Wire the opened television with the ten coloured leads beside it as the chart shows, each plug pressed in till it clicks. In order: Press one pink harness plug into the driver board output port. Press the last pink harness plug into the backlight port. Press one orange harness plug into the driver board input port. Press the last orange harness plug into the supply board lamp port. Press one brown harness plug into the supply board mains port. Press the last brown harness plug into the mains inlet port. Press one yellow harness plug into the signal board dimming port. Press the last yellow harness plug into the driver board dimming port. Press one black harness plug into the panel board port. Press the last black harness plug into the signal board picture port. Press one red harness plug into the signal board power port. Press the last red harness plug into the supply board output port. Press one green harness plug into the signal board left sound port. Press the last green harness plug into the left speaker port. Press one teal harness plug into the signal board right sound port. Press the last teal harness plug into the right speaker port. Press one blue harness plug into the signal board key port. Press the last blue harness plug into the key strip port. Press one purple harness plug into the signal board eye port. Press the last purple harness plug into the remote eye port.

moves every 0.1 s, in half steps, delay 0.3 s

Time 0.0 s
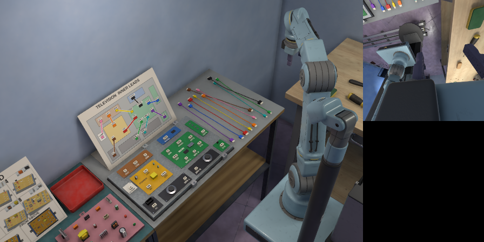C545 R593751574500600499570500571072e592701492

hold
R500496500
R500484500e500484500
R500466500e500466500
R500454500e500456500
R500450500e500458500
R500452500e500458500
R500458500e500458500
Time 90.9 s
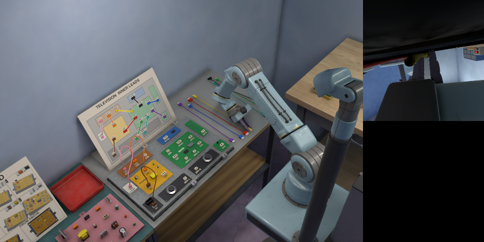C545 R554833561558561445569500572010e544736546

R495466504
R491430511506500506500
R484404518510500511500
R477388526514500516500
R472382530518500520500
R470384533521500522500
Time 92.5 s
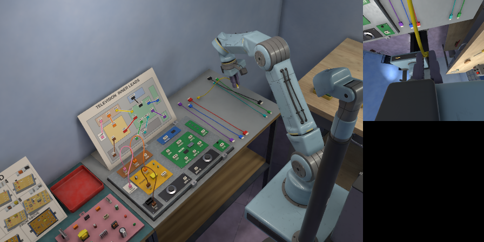C545 R539779578523595478569500572010e562698523

R491470492519514519500
R477466484513528513500
R463460480506540506500
R447456479503550502500
R435456479500556500500
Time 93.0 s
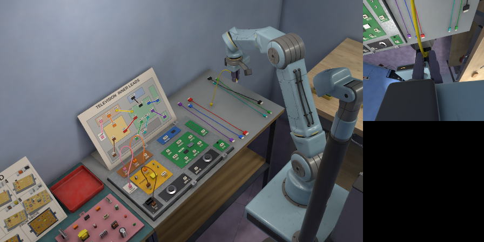C545 R537771577503600497573500568010e570688512

R427468481498558499500
R422482485497558501500
R417490489499560502500
R414498495500560500500
R414502499500558500500
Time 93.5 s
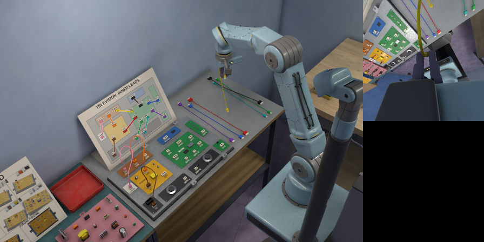C545 R523760572500600500596500528010e565687506

R417502506500556500500
R421504510499558502500
R425514515499558502500
R437532518500552500500
R450550516500538500500
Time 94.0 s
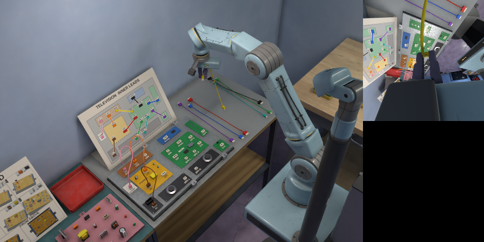C545 R500759571500600500596500473010e550694508

R463566503499510502500
R471574487501480503500
R474570466502454501500
R474568447503436499500
R471564433500428500500
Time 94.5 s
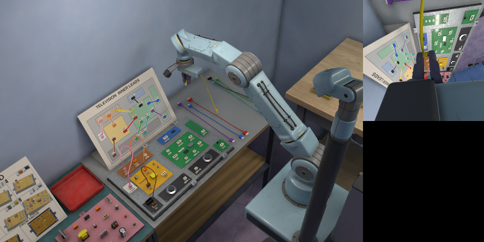C545 R484769574500600499580499439010e536706513

R468558426500428500500
R468556426504428500500
R469558425511428502500e493496481
R469558425522428506500
R468556426530430512500
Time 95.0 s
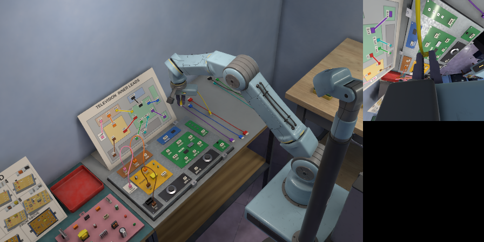C545 R476788560500600500600500492010e533707510

R472550431535440516500
R475548438536452522500e487484448
R478542447532466524500
R482538456526478523500
R482538464522486521500
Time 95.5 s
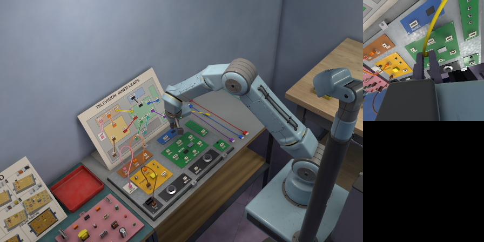C545 R467803540488598518584500555010e531704500

R482538472521492520500
R480538483519496519500
R483534494516500517500
R489522503510502511500
R494512506506500506500
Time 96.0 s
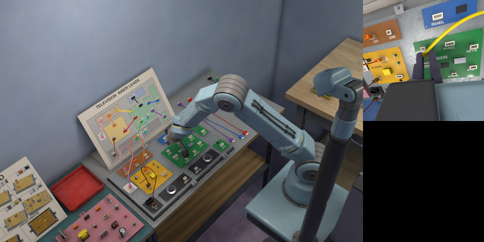C545 R462814529464586536570500571010e521706480

R497506505
hold
hold
hold
R501502498501500498500
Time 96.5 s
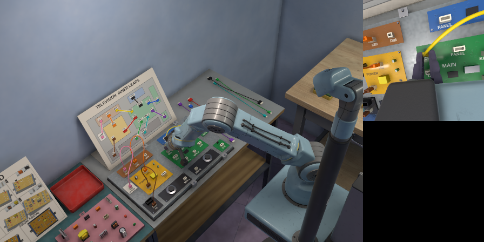C545 R459820529456579542569500572010e513714468

R502506497
R502508497501502498500
R503508499
R503510499
R502512501
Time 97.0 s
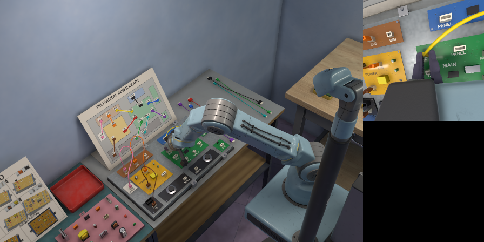C545 R459820528457579543569499572010e513715467

R500512500
R500512500
hold
hold
R500506500
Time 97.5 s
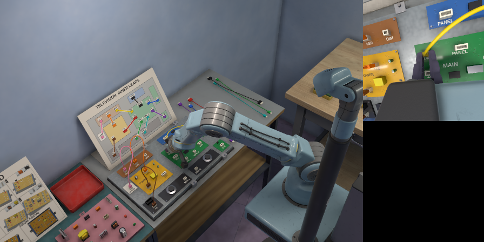C545 R460823528457579543570499571010e511717466

R500500500
R501494498
R502490497
hold
hold
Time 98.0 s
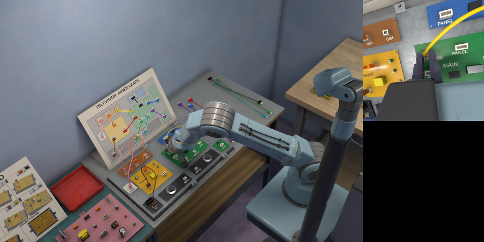C545 R460823528457579543570499571010e511717466

hold
R499500502500498500500
R499504502
R499506502
R500510500
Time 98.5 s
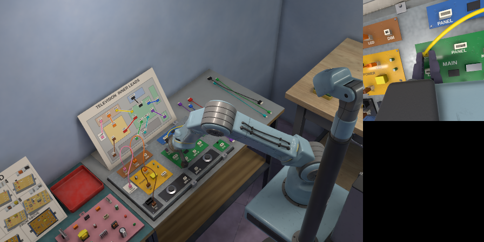C545 R460821527457579543570499571010e512716466

R500510500
R500510500
hold
hold
R500504500
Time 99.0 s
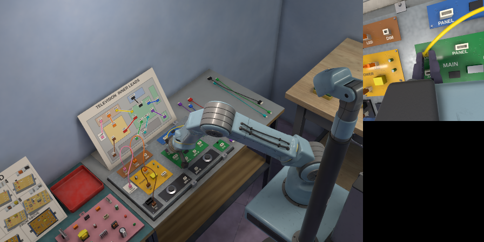C545 R460823528457579543569499572010e511717466

R499498502
R498492503
R497490505
R496492502
hold
hold
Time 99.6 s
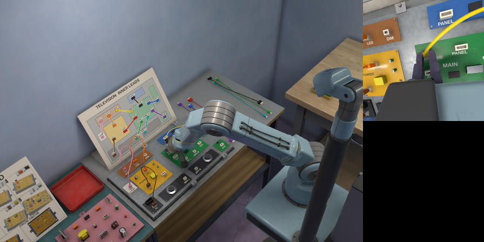C545 R460822528457579543569499572010e512716467

R500500500
hold
R500504500
R500506500
R500510500
R500512500
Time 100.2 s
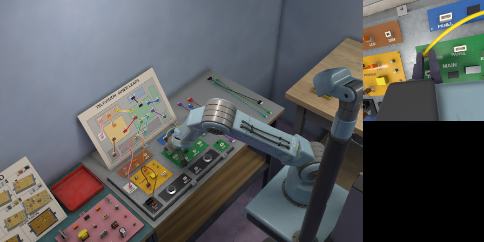C545 R459821528457579543569499572010e512715467

R500512500
R499514502
R499512502
hold
hold
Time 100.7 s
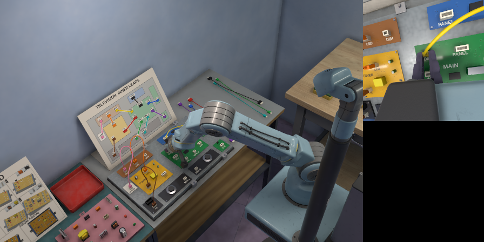C545 R459823528457579543569499572010e511717467

R499514502
R499518502
R499518502
R499516502
hold
hold
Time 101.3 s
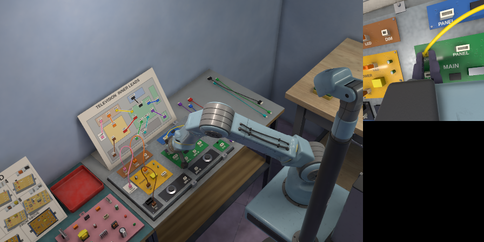C545 R459824528457579543569499572010e510718466

R499510502
R499506502
hold
R499504502
hold
hold
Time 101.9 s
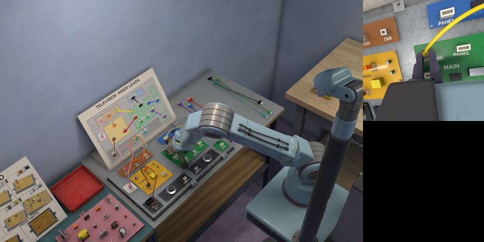C545 R459824528457579543569499572010e510718466

R500500500
hold
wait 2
R500500500500500500510
hold
hold
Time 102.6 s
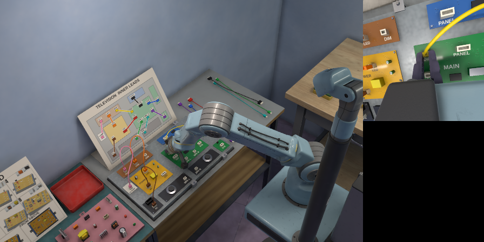C545 R459824528457579543569499572010e510718467

hold
hold
R502498497
R508488491499498497500
R517470480496492495500
R525456475493486493500
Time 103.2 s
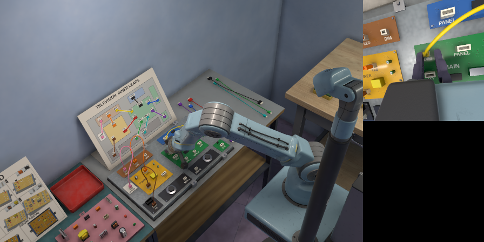C545 R459824528457579543569499572020e510718467

R530448478488482488500
R533452485489478484500
R527468502489476484500
R520484512491478485500
R517492522491480485500
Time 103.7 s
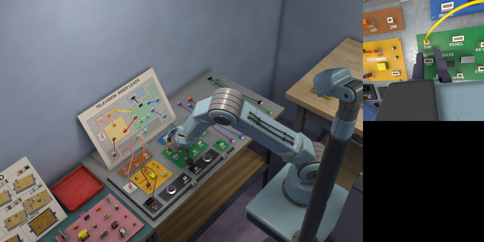C545 R464816523458584535563499578020e520706473

R517496522491478485500e544500597
R517498534490476482500e542510593
R520502540489472479500e537520593
R524506545491470476500e535528589
R529508553492464471500e530536586
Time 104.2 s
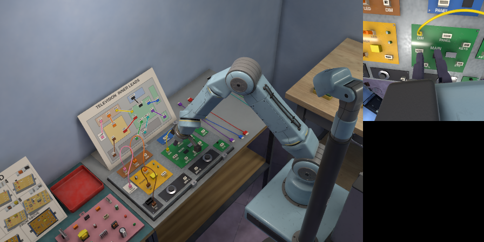C545 R471811526466592519545498589020e535699499

R531508561491460469500e516540570
R531510564492460467500
R532514566498458466500
R533516569500458465500
R534516570503458464500
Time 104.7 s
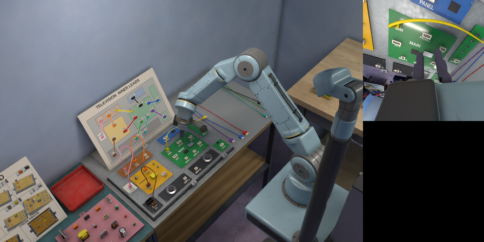C545 R478812540486599503516499599020e543707521

R533518572507458465500
R532518571509460466500
R530516570510462469500
R527514563512464472500
R522512553512470477500
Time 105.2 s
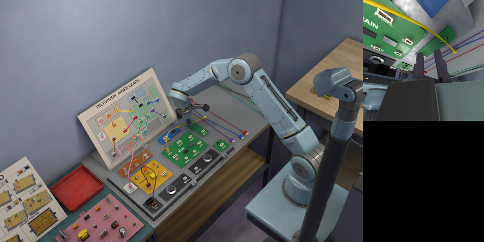C545 R487816559518598505477500597020e538718529

R515508540510478483500
R510506525506486490500
R506502513503492495500
R501500505
hold
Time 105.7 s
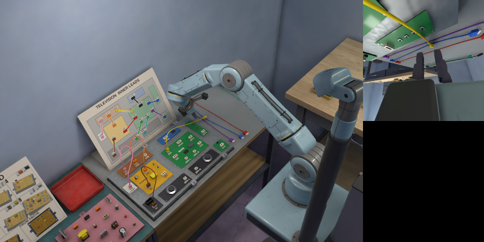C545 R493819574537590521449500586020e532726530

hold
R509506505508498502497
R519512511515496507500
R534520521524494515500
R543530529531494519500
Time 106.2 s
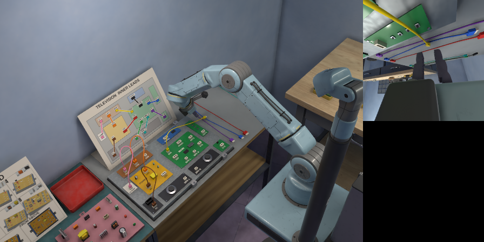C545 R494820576538589525446500584020e531727530

R541536525526494516500
R530542516517496510500
R516536508510498506500
R508528502
R502518501
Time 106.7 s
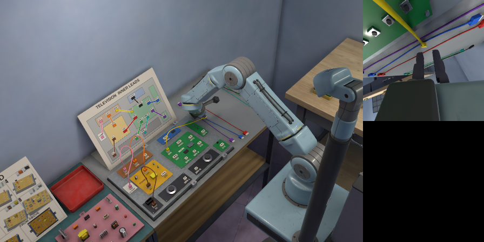C545 R503827582525585545443475579017e534722528

R500510500500500500483
R500504500
hold
hold
hold
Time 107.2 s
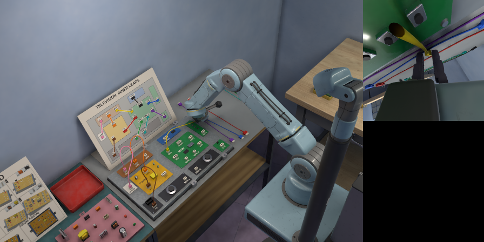C545 R505833583524584548444471578012e532724528

hold
hold
hold
R497490498e507496504
R492480490497500501500
R482462475495506504500
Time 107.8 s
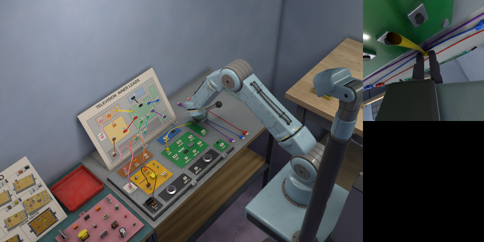C545 R505833583524584548444471578010e532724529

R468448457490512508500
R452438436484520514500
R446436420480526521500
R439436411480530525500
R438436410480532525500
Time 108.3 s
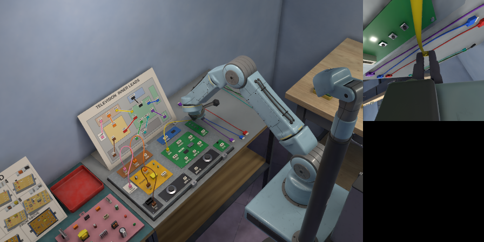C545 R500824576522588542450473582010e535719527

R436438412481532528500
R436436412484532530500
R437442415486534531500
R433452417489534533500
R433466426491536534500e502480473
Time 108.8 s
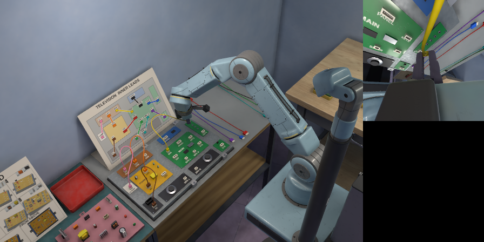C545 R483807552508597522481480596010e540708520

R434476432493536535500e498484473
R434488439497536536500
R434498443500538535500
R435514453501538536500
R436528466505536534500
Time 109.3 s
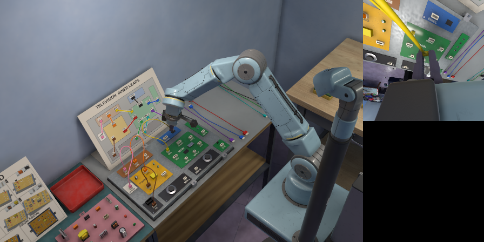C545 R465796532483597515519488597010e541701511

R441536478507534530500
R447542487508530526500
R449552495507528523500
R449560504511528521500
R451560508510524518500
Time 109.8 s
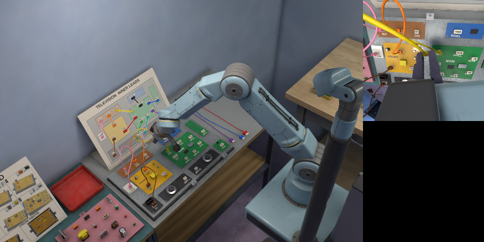C545 R448802522461588528553496585010e529703494

R459554510508516514500
R473542514505510508500
R486528512503504502500
R493516507
hold
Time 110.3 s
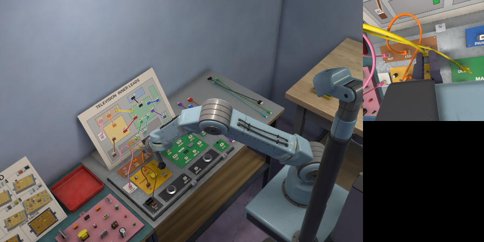C545 R436817523455578543569501572010e510719471

hold
hold
hold
R502502501
R502506501503500499500
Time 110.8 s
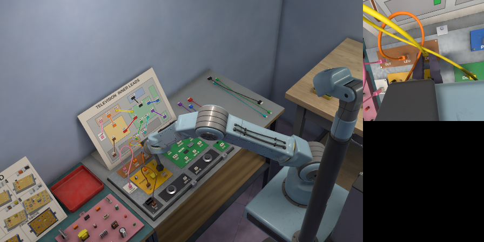C545 R434820524455578544570500572010e507724469

R502508501
R503508499501500498500
R502510501
R500512500
R500514500
R500512500
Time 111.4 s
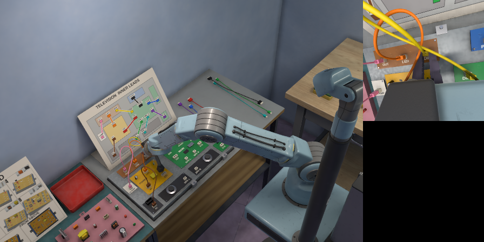C545 R435821524455578545570499572010e506725468

R500514500
hold
hold
R500508500
R500500500
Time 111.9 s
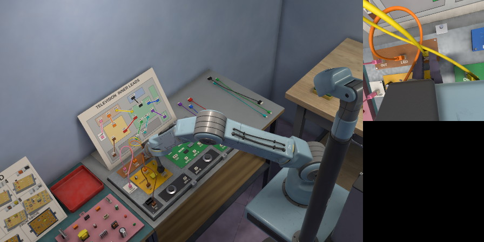C545 R435822524455577545570499572010e505726467

R501494498
R502490497
hold
R500498500
hold
hold
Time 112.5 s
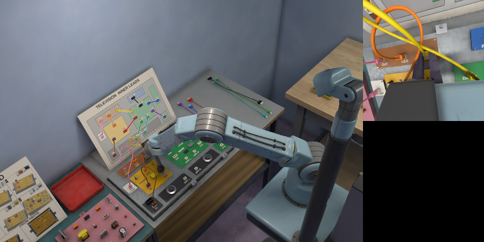C545 R435821524455578545570499572010e506725468

R500502500
R498504499
R499508497
R501510498
R500512500
R500514500
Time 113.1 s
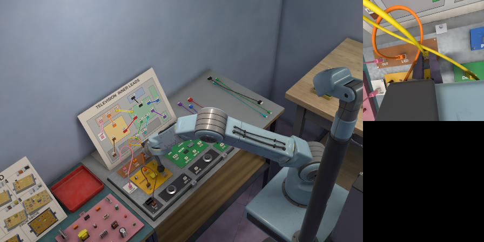C545 R435821524455578545570499572010e506725468

hold
hold
R499506502
R499498502
R497494505
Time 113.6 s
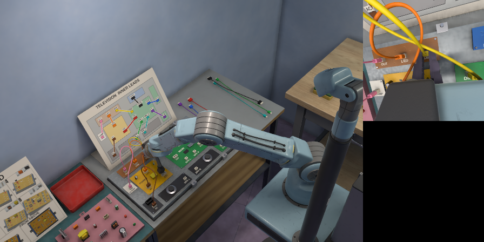C545 R435822523455577545570499572010e505726466

R494488506
hold
hold
hold
R501502503
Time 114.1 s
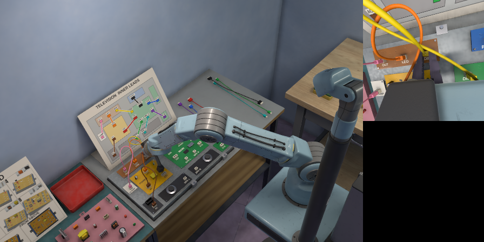C545 R434821524455578545570499572010e506725468

R501506503
R499510502
R500512500
R500514500
R500516500
hold
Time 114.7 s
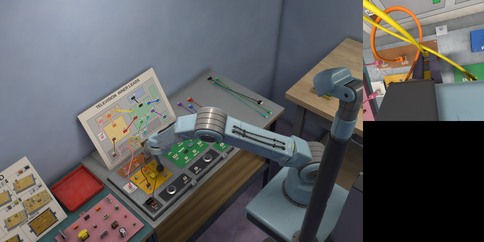C545 R434822525456578545570498572010e506726469

hold
R499518502
R499522502
R499524502
R499524502
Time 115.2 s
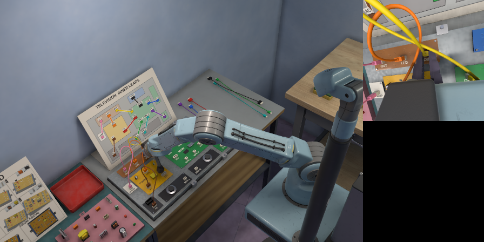C545 R434823524455577545570499572010e505727467

R499524502
hold
R499518502
R499514502
R499512502
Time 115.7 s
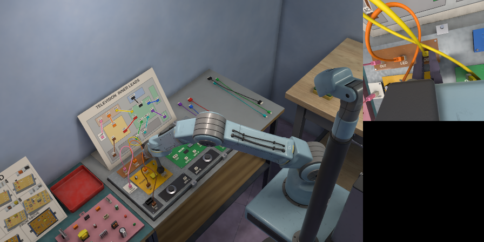C545 R434823524455577546570499572010e504728466

hold
hold
R500516500500500500500
R500520500502500504500
R500522500504500505500
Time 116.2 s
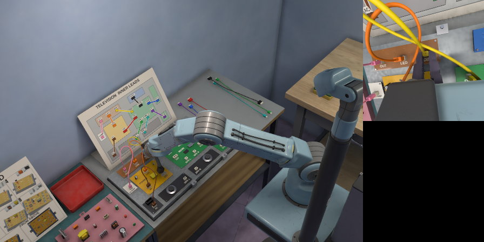C545 R434823524455577545570499572010e505727467

R500520500503500502500
hold
hold
R499512502
R499506502
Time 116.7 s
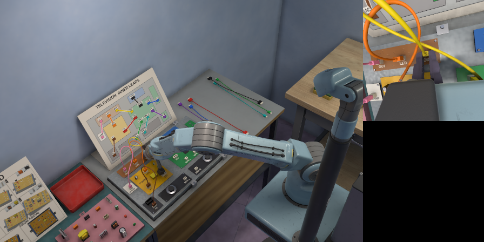C545 R434824524452573548569499572010e503731459

hold
hold
R500500500500500500500
hold
hold
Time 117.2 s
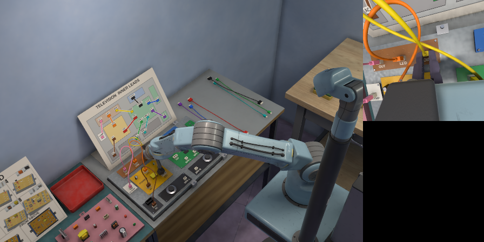C545 R434824524452574548570499572010e503731460

hold
R500500500500500500510
hold
hold
hold
hold
